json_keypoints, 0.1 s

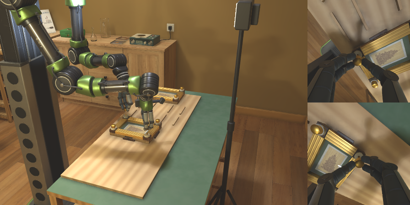R 545 -121 918, 1 1 -100, 55 -84 0, 13, tips 0 -16 145, 12 14 146, -12 14 147. L 394 28 919, 0 0 -100, 75 -66 0, 13, tips 0 14 145, 12 -15 147, -12 -16 147. Camera 888 -1212 1572, -25 87 -43, 96 27 -1
{"right": {"points": [543.8, -121.6, 1037.7, 536.3, -107.4, 917.6, 554.1, -134.6, 917.7], "thumb": [0.0, -15.7, 145.0], "index": [11.5, 13.7, 146.4], "middle": [-11.5, 14.3, 146.8]}, "left": {"points": [393.5, 28.3, 1038.8, 405.8, 17.7, 918.8, 381.4, 39.2, 918.8], "thumb": [0.0, 14.2, 145.5], "index": [11.5, -14.8, 146.5], "middle": [-11.5, -16.0, 146.9]}}

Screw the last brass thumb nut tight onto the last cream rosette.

{"right": {"points": [545.2, -121.1, 1034.8, 540.1, -112.5, 914.8, 551.0, -129.3, 914.8], "thumb": [0.0, -7.7, 142.0], "index": [11.5, 7.0, 143.8], "middle": [-11.5, 6.6, 144.0]}, "left": {"points": [392.3, 24.7, 1033.3, 400.1, 18.5, 913.3, 385.2, 31.8, 913.3], "thumb": [0.0, 5.3, 142.4], "index": [11.5, -8.2, 144.5], "middle": [-11.5, -7.3, 144.1]}}
